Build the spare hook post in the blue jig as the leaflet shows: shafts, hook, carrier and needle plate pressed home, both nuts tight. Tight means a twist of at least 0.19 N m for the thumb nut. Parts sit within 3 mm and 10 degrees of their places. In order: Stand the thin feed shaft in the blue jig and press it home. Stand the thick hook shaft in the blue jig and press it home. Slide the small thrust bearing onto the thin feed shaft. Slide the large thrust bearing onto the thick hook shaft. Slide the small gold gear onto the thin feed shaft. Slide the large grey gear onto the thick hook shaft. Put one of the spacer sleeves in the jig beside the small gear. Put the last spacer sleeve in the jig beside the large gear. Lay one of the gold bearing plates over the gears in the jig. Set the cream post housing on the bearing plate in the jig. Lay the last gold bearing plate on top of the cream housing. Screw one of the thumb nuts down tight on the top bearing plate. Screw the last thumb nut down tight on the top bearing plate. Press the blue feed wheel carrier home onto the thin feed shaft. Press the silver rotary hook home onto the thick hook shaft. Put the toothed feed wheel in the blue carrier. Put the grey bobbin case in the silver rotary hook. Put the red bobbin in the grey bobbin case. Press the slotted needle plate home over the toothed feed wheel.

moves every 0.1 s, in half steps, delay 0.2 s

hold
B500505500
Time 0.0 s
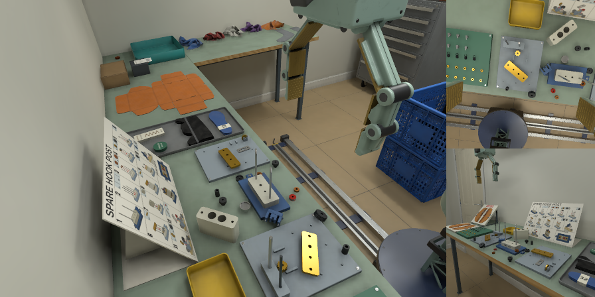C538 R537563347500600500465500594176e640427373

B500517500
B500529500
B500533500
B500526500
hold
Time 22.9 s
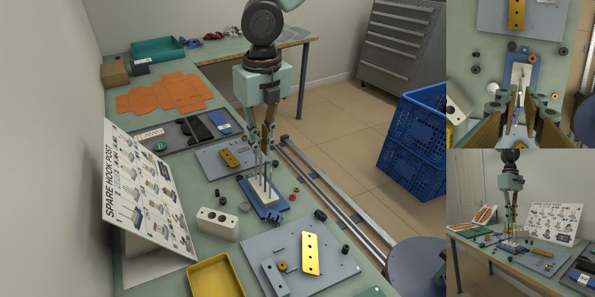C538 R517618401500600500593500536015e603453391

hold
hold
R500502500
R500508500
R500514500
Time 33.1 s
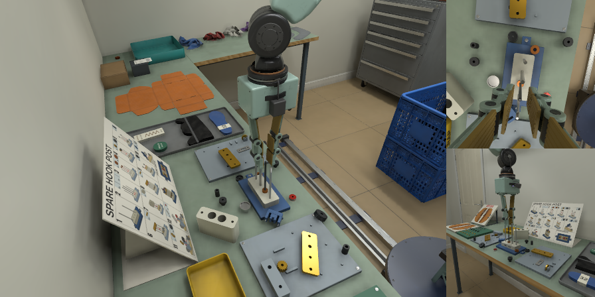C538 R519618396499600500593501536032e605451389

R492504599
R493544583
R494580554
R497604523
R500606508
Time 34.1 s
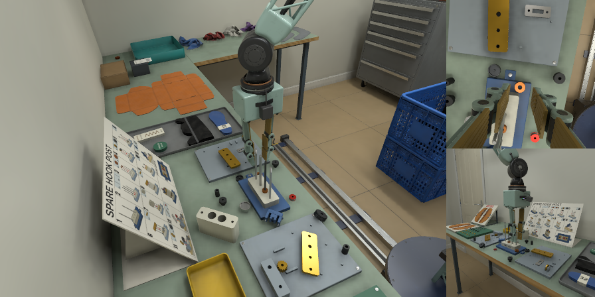C538 R517643418501600499593499536038e590468403

R500504500
hold
hold
R500514500
R500528500
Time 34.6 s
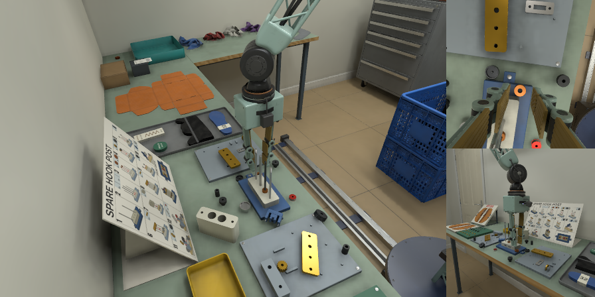C538 R517645418500600500593500536038e589469403

R500540500
R500540500
R500530500
R499520499
R500508500
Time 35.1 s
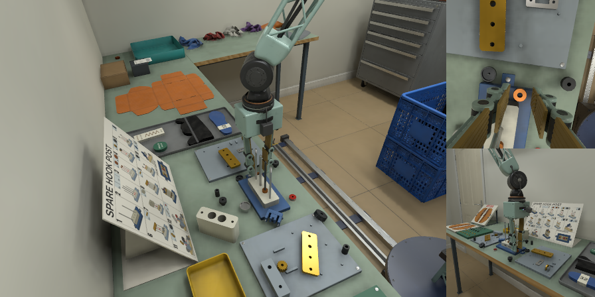C538 R517654418501600500593500536038e585474404

hold
hold
R500500500500500500479
hold
hold
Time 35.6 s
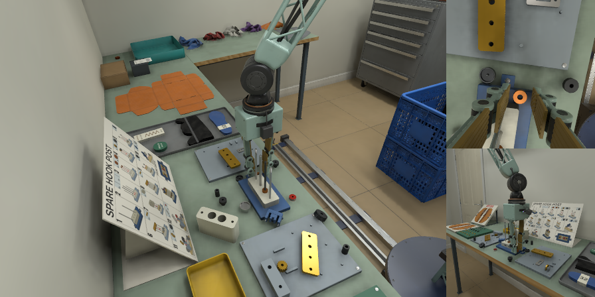C538 R517655418500600500593500536038e585475404

hold
hold
hold
hold
R500500500500500500494
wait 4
R500486500
R500466500
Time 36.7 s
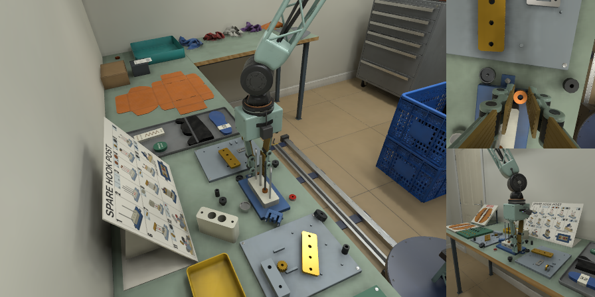C538 R517655418500600500593500536023e584475404

R500438500
R500420500
R500408500
R500406500
R499406499
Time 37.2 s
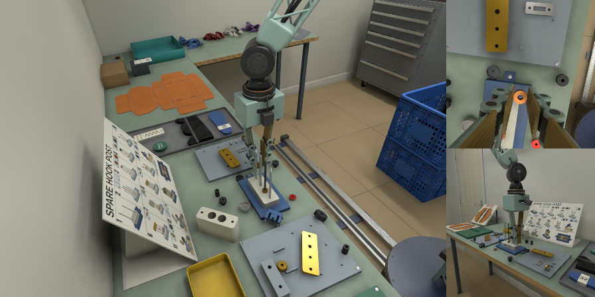C538 R517639418499600500593501536023e593465402

R500408494
R499412476
R499424453
R497458435
R497494429
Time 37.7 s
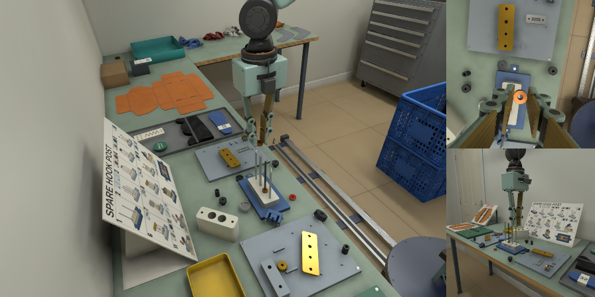C538 R517615413499600500593501536023e605453397

R497518446
R500520469
R501512490
R500506497
hold
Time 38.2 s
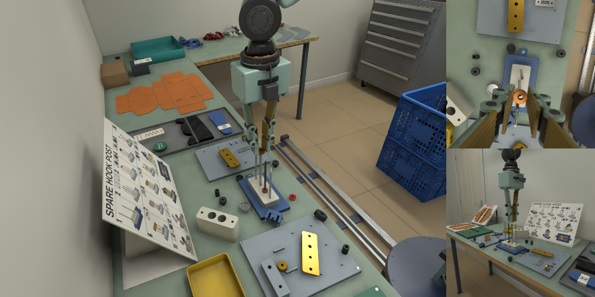C538 R517617401500600500593499536023e603453391

hold
R500506500
R500512500
R500518500
R500518500
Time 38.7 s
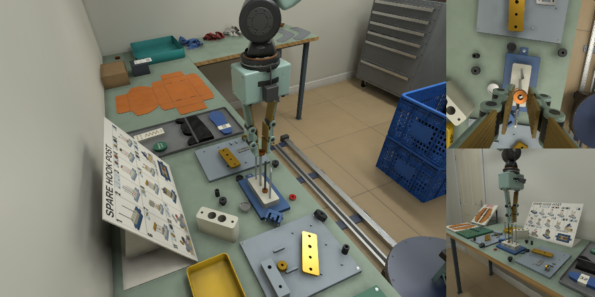C538 R517618401500600500593500536023e603454391

R500530500
R500546500
R500556500
R500558500
R500558500
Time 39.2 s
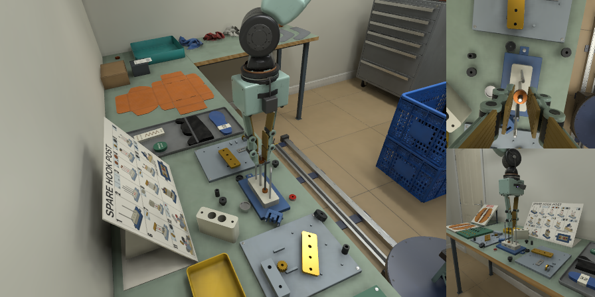C538 R517628401501600500593499536023e598458392

R500560500
R500558500
R500554500
R500548500
R501540499
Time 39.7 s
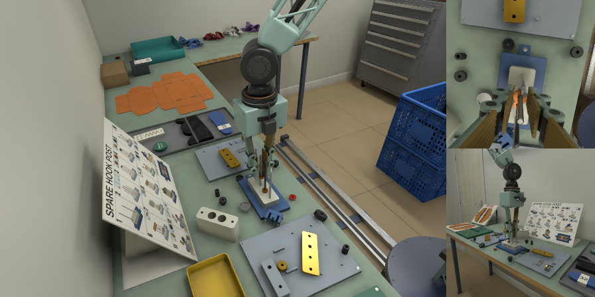C538 R517643401501600500593499536023e590467393

R500528500
R500516500
hold
R500502500
hold
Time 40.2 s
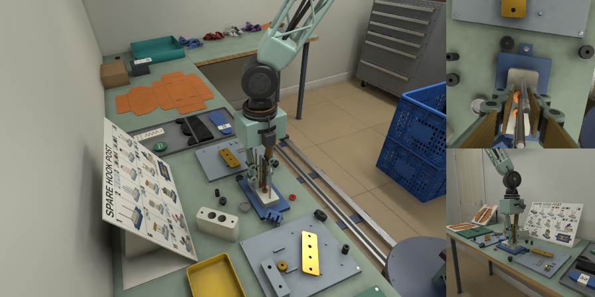C538 R517650401500600500593500536023e586470393

hold
R500500500500500500510
R500500500500500500507
hold
hold
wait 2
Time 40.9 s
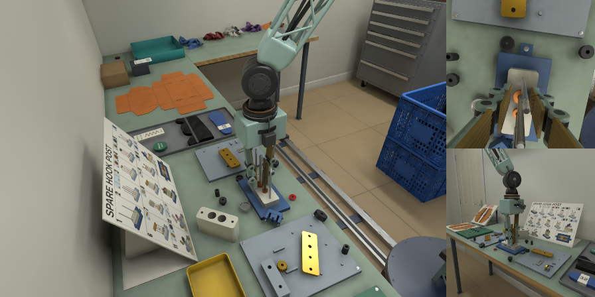C538 R517650401500600500593500536030e586471393

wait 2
R500488500
R500472500
R501446499
R500428500
R500416500
R500414500
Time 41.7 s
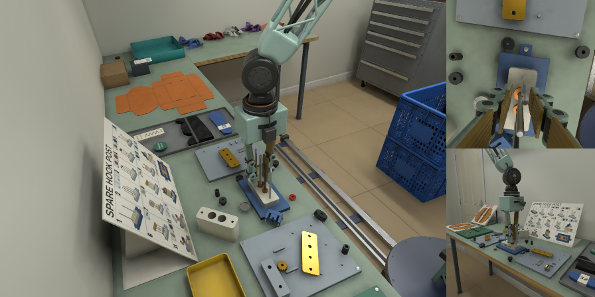C538 R517642401500600500593500536030e592464393

R500414500
R500414494499504499508
R503432469499518499500
R507454439500534497500
R510478411501550499500
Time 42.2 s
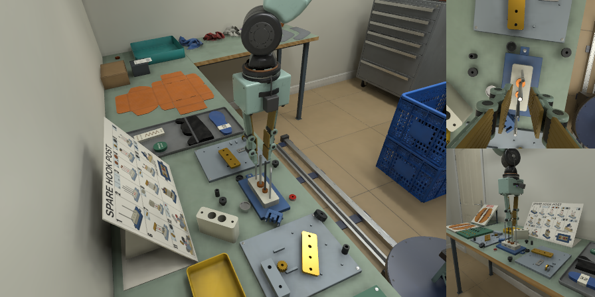C538 R517619400499600499594501533032e603453390

R511498398501558499500
R513520397499558499500
R510538402499556499500
R510552408497554500500
R510560408497552500500
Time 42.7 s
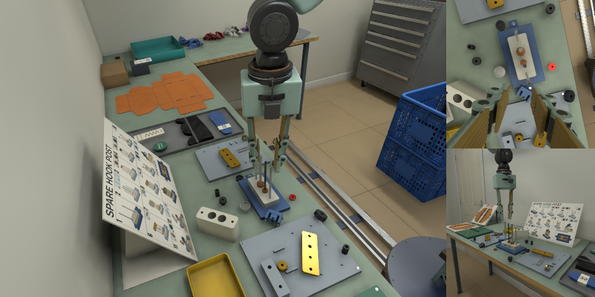C538 R520618376500600501599500487038e604452376

R510562411497550500500
R510560411499550501500
R511560412499550501500
R511558415497548500500
R508552426496542501500
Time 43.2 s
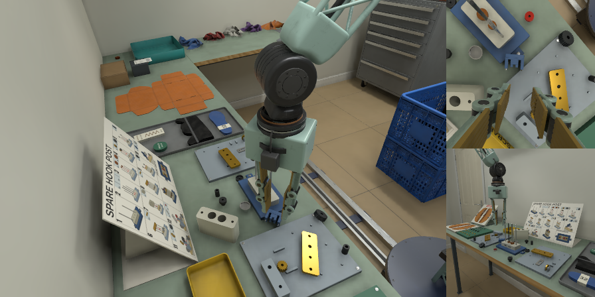C538 R522633353500600501582501443038e597459361

R507540439496534501500
R506526460497524503500
R501518476499514501500
R501506490497506500500
hold
